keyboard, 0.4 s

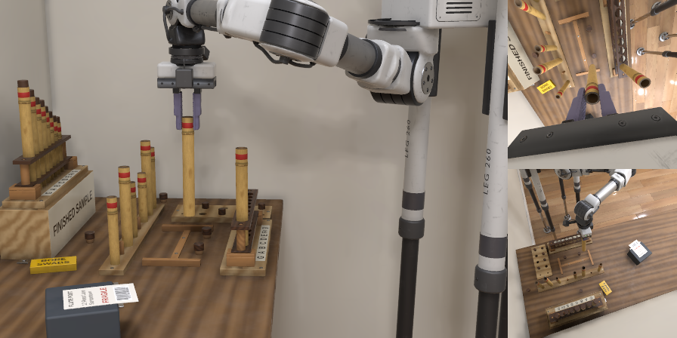R -134 270 1468, -1 100 1, 100 1 -6, 23. Base. Camera 1308, 0 24 97, 100 1 0

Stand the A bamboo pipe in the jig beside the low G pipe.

> d85 r17 w1 x3
